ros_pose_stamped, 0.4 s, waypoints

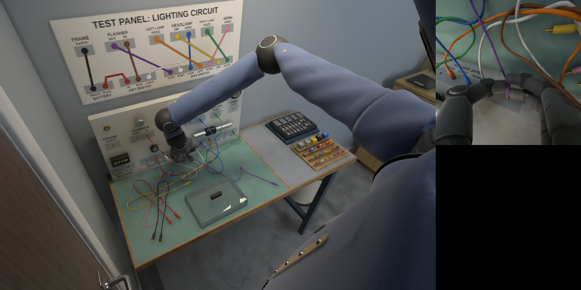R 872 -184 55, 38 -37 -85, 17 93 -33, 0, tips 0 -12 159, 15 3 161, -15 11 161. Base. Camera 110 247 912, 57 -47 -68, -62 -79 3
pose: {position: {x: 0.8717, y: -0.1843, z: 0.0546}, orientation: {x: 0.047, y: 0.959, z: -0.184, w: 0.208}}
gripper: {position: 0.0000}
thumb: {thumb_x: 0.0000, thumb_y: -0.0123, thumb_z: 0.1589}
index: {index_x: 0.0152, index_y: 0.0033, index_z: 0.1609}
middle: {middle_x: -0.0152, middle_y: 0.0110, middle_z: 0.1605}
base: {forward: 0.0000, left: 0.0000, turn_left: 0.000}

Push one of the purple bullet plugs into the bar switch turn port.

pose: {position: {x: 0.8749, y: -0.1839, z: 0.0574}, orientation: {x: 0.052, y: 0.957, z: -0.188, w: 0.215}}
gripper: {position: 0.0005}
thumb: {thumb_x: 0.0000, thumb_y: 0.0120, thumb_z: 0.1404}
index: {index_x: 0.0152, index_y: -0.0166, index_z: 0.1462}
middle: {middle_x: -0.0152, middle_y: -0.0120, middle_z: 0.1465}
base: {forward: 0.0001, left: 0.0000, turn_left: 0.000}
